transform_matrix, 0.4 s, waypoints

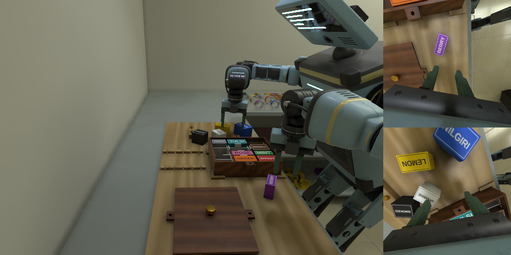R 420 -178 103, 0 0 -100, -96 30 0, 82. L 356 249 137, 0 0 -100, -93 38 0, 41. Base. Camera 663 809 511, -5 -92 -39, -100 5 2
right matrix: -0.296 -0.955 0.003 0.420 -0.955 0.296 0.004 -0.178 -0.005 -0.002 -1.000 0.103; gripper: 0.082
left matrix: -0.377 -0.926 0.002 0.356 -0.926 0.377 -0.002 0.249 0.001 -0.002 -1.000 0.137; gripper: 0.041
base: 0.000 0.000 0.000

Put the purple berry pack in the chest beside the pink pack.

right matrix: -0.409 -0.913 0.000 0.446 -0.913 0.409 0.002 -0.285 -0.002 0.001 -1.000 0.098
left matrix: -0.454 -0.891 0.000 0.366 -0.891 0.454 0.001 0.194 -0.001 0.001 -1.000 0.095
